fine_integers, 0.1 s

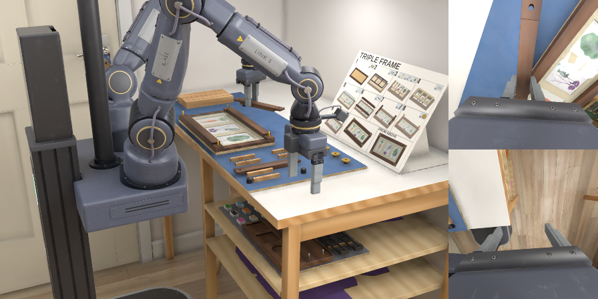R 341 -449 120, 0 0 -100, 0 -100 0, 92. L 541 256 92, 0 0 -100, -90 -44 0, 27. Camera -257 -1450 653, 35 86 -37, 92 -38 -3
34126,-44892,12040,-31412,36,20,9199,54142,25552,9170,-26607,16642,-15,2702

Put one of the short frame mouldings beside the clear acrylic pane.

34151,-44893,12035,-31429,35,16,9199,51107,28037,9052,-28303,13643,-57,31
